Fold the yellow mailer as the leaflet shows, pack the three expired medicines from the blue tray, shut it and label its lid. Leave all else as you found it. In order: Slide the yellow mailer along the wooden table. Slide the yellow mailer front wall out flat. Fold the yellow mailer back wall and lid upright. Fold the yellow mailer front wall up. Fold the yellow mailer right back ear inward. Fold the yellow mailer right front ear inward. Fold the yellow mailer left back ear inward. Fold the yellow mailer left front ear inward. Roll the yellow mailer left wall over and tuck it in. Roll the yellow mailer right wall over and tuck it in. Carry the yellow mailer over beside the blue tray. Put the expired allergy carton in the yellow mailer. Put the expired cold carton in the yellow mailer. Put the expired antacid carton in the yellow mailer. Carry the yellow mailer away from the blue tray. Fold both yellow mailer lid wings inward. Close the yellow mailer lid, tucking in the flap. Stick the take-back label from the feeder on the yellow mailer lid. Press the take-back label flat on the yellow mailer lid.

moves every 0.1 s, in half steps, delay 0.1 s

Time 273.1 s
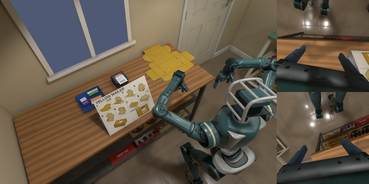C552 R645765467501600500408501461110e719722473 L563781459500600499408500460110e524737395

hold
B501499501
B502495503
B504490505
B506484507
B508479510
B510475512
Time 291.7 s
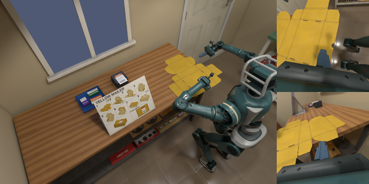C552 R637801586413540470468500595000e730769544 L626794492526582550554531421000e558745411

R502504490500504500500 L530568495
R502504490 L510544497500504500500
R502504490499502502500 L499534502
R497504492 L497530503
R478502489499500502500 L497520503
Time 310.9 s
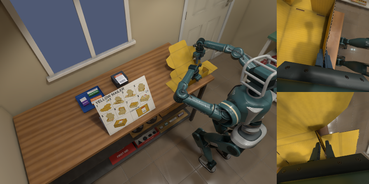C552 R628799563509599488583499555017e686743529 L618802514537590524556499417003e563750433

hold
hold
R500500500500500500485
hold
hold
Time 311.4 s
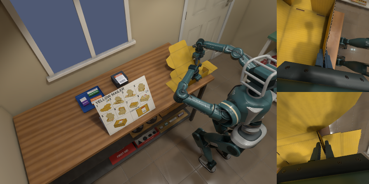C552 R627800563509599488583499555014e686743529 L618802514537590524556499417003e563750433

hold
R501500503500500500500
hold
hold
R501500503504500501500
R502502501509500506500
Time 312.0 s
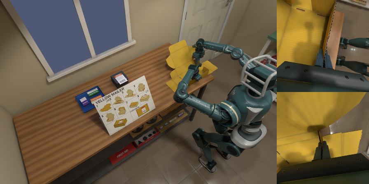C552 R627800562508599488583500556002e686743529 L618802514537590524556499417003e563750433

R503504497519502512500
R506506496527502517500e566442511
R507508494531502519500e569450510
R507508494531502519500e565466511
R507510494530502521500e556472505
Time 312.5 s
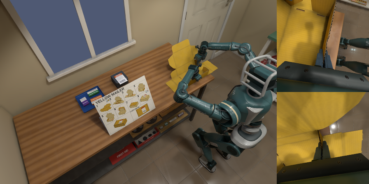C552 R628800561496600506583500555002e700732532 L618802514537590524556499417004e563750433

R509510495529502520500e549478502 Le502496501
R509512495529502518500e543488504
R508514497529502518500e536494506
R506514496529502518500e531500508
R506514496527502517500e524506510
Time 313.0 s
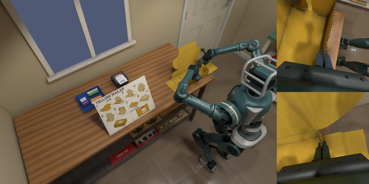C552 R630802559478591534583499555002e713727533 L618802515537590525556500417004e563749433

R505512498515500510500 L501502496496500499500
hold
R502506501498502499500
hold
hold
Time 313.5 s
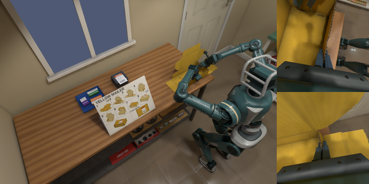C552 R630803558470584546583499556002e716728534 L618802515537590524556500417004e563749433

R502514501498502499508
R503520499
R503526499
R503528499e500522511 L499502497496500499511
R504526500
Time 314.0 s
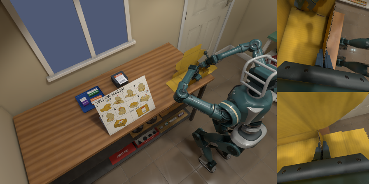C552 R630804557470583546583499555003e716728534 L618802514537590524556500417004e563749433

R504526500
hold
L497494501500500500500
L488460493503500499500
L476426484503500497500
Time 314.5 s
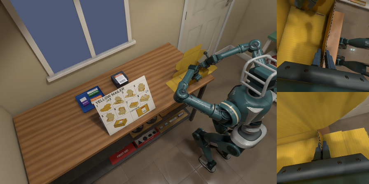C552 R630805557470584546583500555003e716730535 L617800514537590524556498417015e563749433

L462424481502498494500
R502522501500500500500 L456444480500492489500
L455466482496484483500
L457480485494478478500
L453488488493474475500
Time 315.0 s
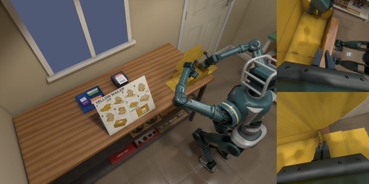C552 R630805557470584545583500555003e716730535 L607784508544585527562493422015e559747422

L449492488491474475500
L447492487490476477500
L444492489490476477500
L445494491492474477500e495506470
L447496494492474477497
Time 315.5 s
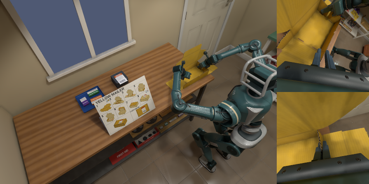C552 R630805557470584545583500555003e716730535 L593781505556576533575471441015e556751412

L454496497492474477497
L459500501490474477500
L459502505487474478500
L462504509487474480500
L463508511487474480500
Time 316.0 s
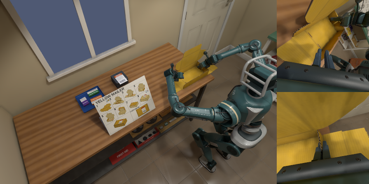C552 R630805557470584545583500555003e716730535 L580781504562567541578450464012e555754407

L462510515487474480500
L460512519487474480500
L461514523487474480497
L461518528487474480500
L460520531487474480497
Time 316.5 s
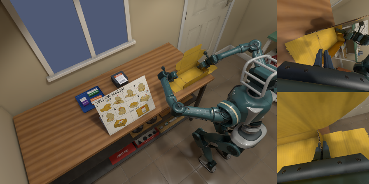C552 R630805557470584545583500555003e716730535 L570783509564560548572432490007e555756409

L459524533487474480500
L460524536487474480500
L460528540487474480500
L461528543487474480500
L466530542488476482500
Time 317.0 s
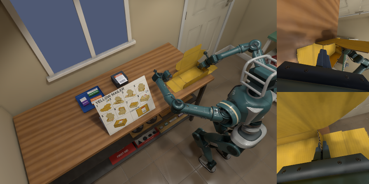C552 R630805557470584545583500555003e716730535 L559790519562555556557419516000e556760418

L470528538489478485500
L479518526492484488500
L490510515496492494500
hold
L499502504
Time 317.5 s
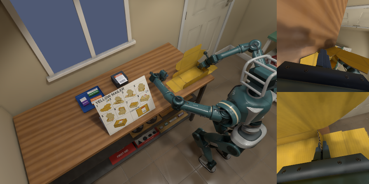C552 R630805557470584545583500555003e716730535 L553794525560552560544415529000e559763427

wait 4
L497502501
L497502503
hold
hold
hold
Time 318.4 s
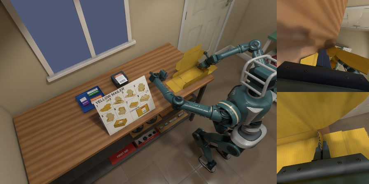C552 R630805557470584545583500555003e716730535 L553794526560552561544415529000e559764428

L527528517501500496500
L554550532505500493500e501518498
L571540537506498496500e498512495
L572512531504496501500
L561502498505490504500
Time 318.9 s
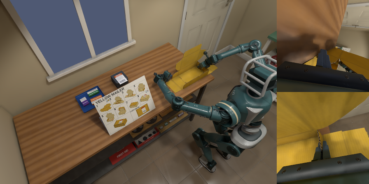C552 R630805557470584545583500555003e717730535 L565801532561549563542413527000e559766427

L548504467506484507500
R502522501502500501500 L546508460506480511500
L554508472507478516500
R504522501502502501500 L563508493507480516500
L566506513506482513500
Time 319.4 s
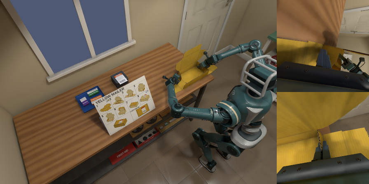C552 R630805557469584545583500556003e717730535 L579803525543550575546416530000e555762410

L559506534505486509500
L547504549506490507500
L528504550503494503500
R502520501504502501500 L511502543
L500502526
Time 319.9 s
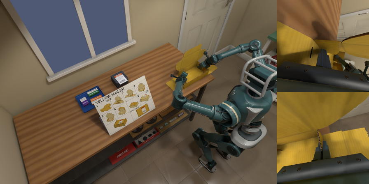C552 R630805557470584545583500556003e717730535 L591803535532549581548418531000e558750420

R502520501 L500498504
L500486461494504504500
L499476422488506508500
L480478404486506509500
L459490404488506508500
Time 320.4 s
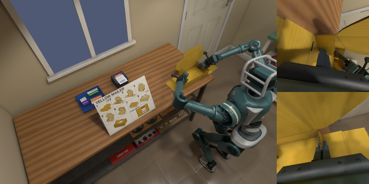C552 R630805557470584545583500556003e717730535 L591800526532555577552422534000e559744416

L445498407489506506500
L441500410491506505500
R501518503 L456500409492506503500e500546399
R501518503505502504500 L479500406492504503500e508548404
L518504412490504503500e514536417
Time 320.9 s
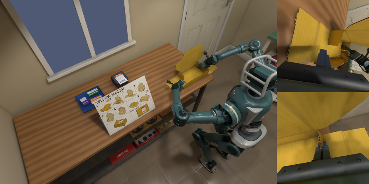C552 R630805557470584545583500556003e716730535 L578798500532562571558427538000e557750389

L556506430488508502500e512528442
L574514476482512502500
L571522522477516504500
L534520550477516504500
L492512559482510502500
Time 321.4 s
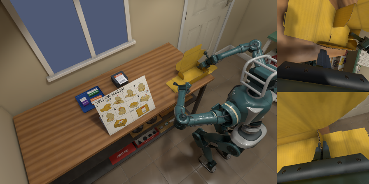C552 R631805557470584545583500555003e717730535 L593802492537573557564435542000e558752385

R501518503506500502500 L476506566485508500500
L483504571484508502500
L504504571484510502500
L529502563484510502500
L551502546481508503500
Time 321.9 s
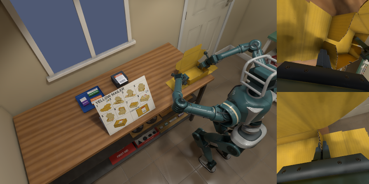C552 R631805557470584546584500555003e716730535 L592803510541581542569443545000e557746411

R497518501507498505500 L564502528482508502500e526472571
L560500507487506501500e520476542
R499516502 L547502491489504500500e512484520
L525502491
L503500499500500500500
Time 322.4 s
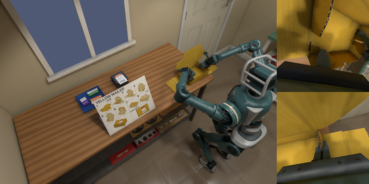C552 R631805557470584546583500555003e717730535 L606803513542587528572450548000e563741426

L470496516511496500500
L441492528522490500500
L430492509526486500500
L428492482527484498500
L432492466527484498500
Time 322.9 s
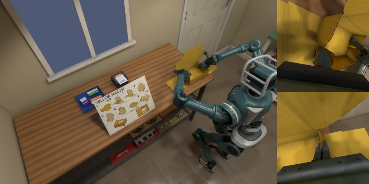C552 R631805557469584546583500555003e717730535 L594801516539581544568443545000e560743420

L438496462527484498500
L450498452526482500500
R499516502509500506500 L461502441525480501500
L474504429523480501500
L488508422522482500500
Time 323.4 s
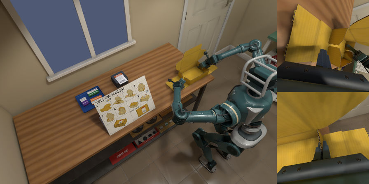C552 R631805557469583546583500556003e717730535 L580800502529566569561431540000e556751392

L500508425521484502500
L505508433517486500500
L505506455511490500500
L503504477504496500500
L502504494
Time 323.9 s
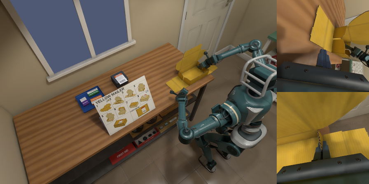C552 R631805557469583546583500556003e717730535 L580802485519555581556426537000e564763365

hold
hold
hold
R501514503504502512490 L493504501503498499500
R503514503498502521500 L487510501504496500500
R502514505495502524500 L484512502503496497500
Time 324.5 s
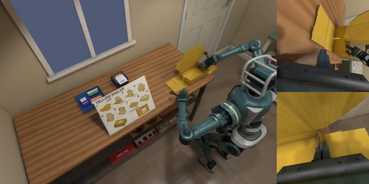C552 R631805557468583545583502555003e718730536 L579802484519554582556425536000e564764364

R500516504493502523500 L483510506503496497500
L481508520503498499500
R499514502 L480504535
L477502542
L477498541
